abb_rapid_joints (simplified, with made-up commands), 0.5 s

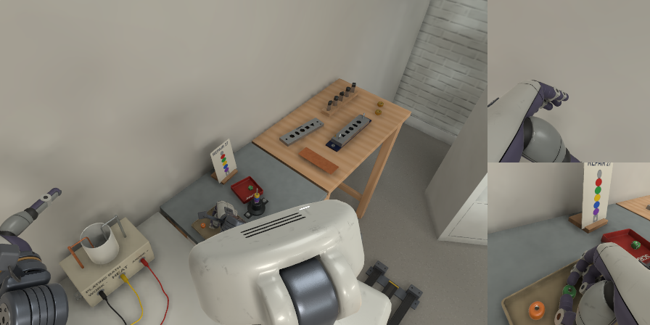R joints -6 17 4 91 -20 -48 88, 517 -428 7, 48 8 -87, 37 -92 12, 6, tips 18 32 106, 18 61 109, 7 44 68, -10 40 61, -21 40 55. L joints 55 22 -33 129 12 -71 119, 555 24 621, 51 -86 -3, -85 -50 -16, 96, tips 15 12 123, 21 -106 124, 4 -106 125, -13 -107 122, -28 -104 102. Torso joints 900. Base. Camera 22 145 1098, 37 -58 -73, -85 -53 0
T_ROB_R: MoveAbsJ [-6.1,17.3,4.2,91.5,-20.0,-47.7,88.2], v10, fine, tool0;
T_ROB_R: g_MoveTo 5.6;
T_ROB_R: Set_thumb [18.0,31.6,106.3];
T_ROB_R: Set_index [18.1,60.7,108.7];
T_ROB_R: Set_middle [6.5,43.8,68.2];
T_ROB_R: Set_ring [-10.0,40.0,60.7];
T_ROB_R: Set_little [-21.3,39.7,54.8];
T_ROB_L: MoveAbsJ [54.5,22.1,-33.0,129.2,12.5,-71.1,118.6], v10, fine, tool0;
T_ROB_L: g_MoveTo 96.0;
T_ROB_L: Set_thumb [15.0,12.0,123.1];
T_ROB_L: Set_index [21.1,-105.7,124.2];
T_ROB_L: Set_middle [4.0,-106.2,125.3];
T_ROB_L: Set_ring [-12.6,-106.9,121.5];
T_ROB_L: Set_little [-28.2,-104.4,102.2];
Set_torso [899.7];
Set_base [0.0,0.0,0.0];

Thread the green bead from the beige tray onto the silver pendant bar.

T_ROB_R: MoveAbsJ [-7.5,19.1,5.5,97.3,-16.2,-51.8,85.6], v60, fine, tool0;
T_ROB_R: g_MoveTo 0.0;
T_ROB_R: Set_thumb [17.6,33.4,104.9];
T_ROB_R: Set_index [19.1,54.6,106.0];
T_ROB_R: Set_middle [6.5,44.8,64.7];
T_ROB_R: Set_ring [-9.9,41.8,57.0];
T_ROB_R: Set_little [-21.3,40.6,52.8];
T_ROB_L: MoveAbsJ [54.6,22.0,-33.0,129.2,12.5,-71.2,118.6], v10, fine, tool0;
